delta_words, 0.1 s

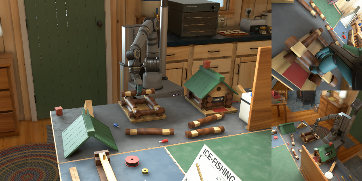R 15 678 1762, -7 97 23, 28 24 -93, 28, tips 13 18 104, 18 59 105, 3 59 105. Base. Camera 1573, 0 35 94, 100 0 0

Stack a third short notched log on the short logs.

R right 1 down 7 tipaway 0 close 15t502524493i499485495m500492498 B500500500
